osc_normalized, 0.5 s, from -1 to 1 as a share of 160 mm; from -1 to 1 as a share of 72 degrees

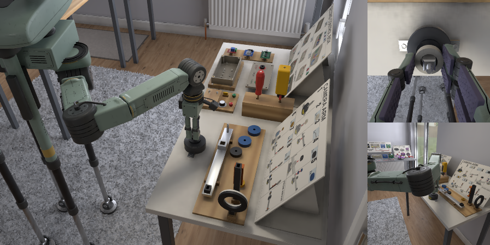R 660 -83 79, 0 0 -100, -17 -99 0, 38. Base. Camera 810 -1052 975, -14 74 -66, 99 14 -5

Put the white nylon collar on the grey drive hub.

[-0.006, -0.002, -0.082, 0.000, 0.000, 0.000, 0.56, 0.000, 0.000, 0.000]
